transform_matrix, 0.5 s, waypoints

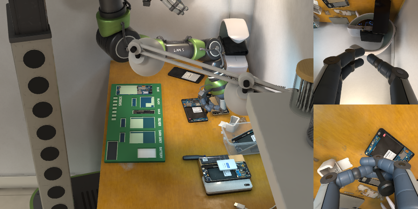R 446 -146 53, -7 18 -98, -50 85 19, 0, tips 0 4 125, 12 -1 128, -12 4 128. L 438 165 302, 71 -29 -64, 35 94 -4, 4, tips 0 11 146, 12 -10 147, -12 -10 147. Base. Camera -116 -1398 1054, 23 78 -58, 96 -28 0
right matrix: -0.865 -0.496 -0.075 0.446 -0.501 0.847 0.176 -0.146 -0.024 0.190 -0.982 0.053; gripper: 0.000; thumb: 0.000 0.004 0.125; index: 0.012 -0.001 0.128; middle: -0.012 0.004 0.128
left matrix: -0.607 0.352 0.712 0.438 0.199 0.935 -0.293 0.165 -0.769 -0.036 -0.638 0.302; gripper: 0.004; thumb: 0.000 0.011 0.146; index: 0.012 -0.010 0.147; middle: -0.012 -0.010 0.147
base: 0.000 0.000 0.000

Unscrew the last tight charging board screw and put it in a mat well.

right matrix: -0.690 0.709 0.147 0.431 0.724 0.682 0.103 -0.145 -0.027 0.177 -0.984 0.053; thumb: 0.000 0.018 0.112; index: 0.012 -0.015 0.119; middle: -0.012 -0.007 0.121
left gripper: 0.005; thumb: 0.000 0.012 0.146; index: 0.012 -0.011 0.147; middle: -0.012 -0.010 0.146
